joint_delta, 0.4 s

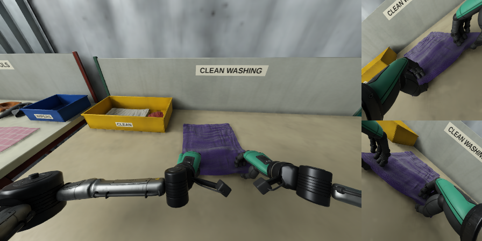R joints 95 80 -108 133 25 -38 70, 472 -190 839, 22 15 -96, 93 26 25, 22, tips 16 28 124, 21 65 125, 4 65 125, -13 65 122, -28 67 109. L joints 63 34 -80 127 8 -83 80, 454 -17 839, 25 -13 -96, -96 13 -26, 22, tips 15 -29 124, 21 -65 125, 4 -65 125, -12 -66 121, -27 -67 109. Torso joints 201. Base. Head 6 24. Camera 171 9 1267, 82 9 -56, 10 -100 -2

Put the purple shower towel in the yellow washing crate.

R456512506497354538599488t499504500i500492500m500492500r500492500l501490500 L485511477505415521523487t499494500i500508500m500508500r500507500l500508500 B500500500
